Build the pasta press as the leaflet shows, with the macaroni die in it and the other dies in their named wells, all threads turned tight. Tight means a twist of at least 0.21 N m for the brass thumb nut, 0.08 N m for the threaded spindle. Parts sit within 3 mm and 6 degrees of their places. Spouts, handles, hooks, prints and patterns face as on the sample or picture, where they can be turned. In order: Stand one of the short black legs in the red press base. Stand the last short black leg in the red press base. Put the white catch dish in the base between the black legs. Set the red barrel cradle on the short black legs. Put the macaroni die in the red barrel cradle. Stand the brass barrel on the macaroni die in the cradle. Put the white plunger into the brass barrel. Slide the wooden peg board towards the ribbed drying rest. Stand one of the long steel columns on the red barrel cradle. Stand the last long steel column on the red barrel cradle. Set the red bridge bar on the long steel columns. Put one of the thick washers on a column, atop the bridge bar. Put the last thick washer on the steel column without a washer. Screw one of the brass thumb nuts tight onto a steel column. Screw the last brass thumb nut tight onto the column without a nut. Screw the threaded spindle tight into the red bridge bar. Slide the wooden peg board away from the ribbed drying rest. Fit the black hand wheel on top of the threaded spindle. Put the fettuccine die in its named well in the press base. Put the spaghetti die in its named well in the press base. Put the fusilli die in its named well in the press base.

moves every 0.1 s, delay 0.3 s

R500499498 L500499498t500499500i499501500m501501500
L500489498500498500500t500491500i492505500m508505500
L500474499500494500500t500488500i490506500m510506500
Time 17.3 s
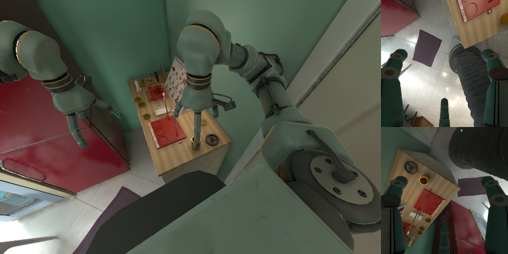C551 R506576319500600500413500451142t500418647i571541647m429541647e561548349 L418581321500600500587500550142t500582647i571459647m429459647e382528260 E470550

L500461499500491500500t500489500i490505500m510506500
L501455499500490500500t500492500i491505500m509505500
L501463498500492500500t500494500i490505500m510505500
L501476498t500495500i490506500m510505500
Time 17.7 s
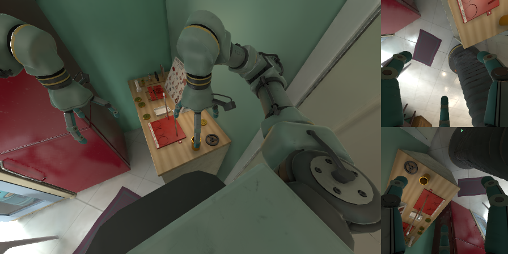C551 R506576319500600500413500451142t500418647i571541647m429541647e561548349 L417577321500600500585500553128t500572647i563464647m437464647e382526260 E470550

Lt500495500i491506500m510505500
Lt500493500i490506500m510506500
Lt500492500i490506500m510506500
Lt500492500i490506500m510506500
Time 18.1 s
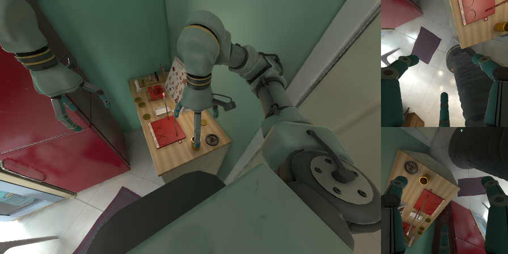C551 R506576319500600500413500451142t500418647i571541647m429541647e561548349 L418566321500600500580500559106t500564647i551470647m449470647e384519260 E470550

Lt500492500i490506500m510506500
Lt500492500i490506500m510506500
Lt500491500i489506500m510506500
L500498497t500489500i490505500m509506500
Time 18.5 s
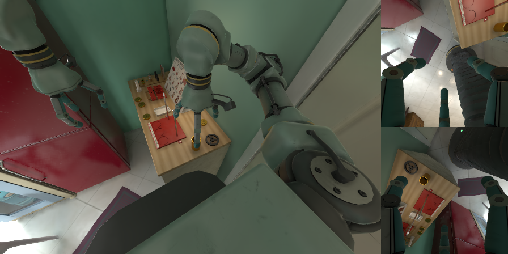C551 R506577319500600500413500451142t500418647i571541647m429541647e561548349 L418566321500600500580500560083t500555647i540477647m460477647e385518260 E470550

Lt500488500i495503500m505503500
Lt500488500i496502500m504502500
Lt500494499i498501499m502501499
Lt500491497i486508495m514508495
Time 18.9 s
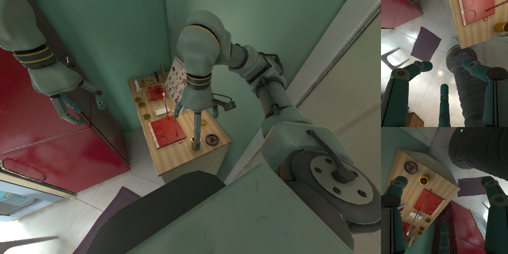C551 R506576319500600500413500451142t500418647i571541647m429541647e561548349 L417565321500600500580500560058t500544647i529483647m471483647e385518260 E470550

Lt500496500i499500500m501500500
Lt500493499i492504498m508504498
Lt500500501i506496502m494497502
Lt500500501 B507504500
